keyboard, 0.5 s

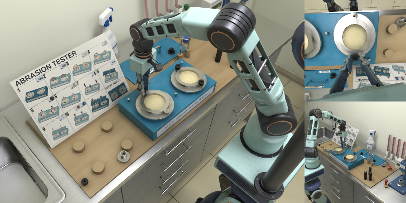R -24 858 798, 0 100 -1, -54 0 -84, 22. Base. Camera 1002, 1 76 65, 100 -1 0

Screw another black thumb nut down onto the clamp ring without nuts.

> k1 q62 z11
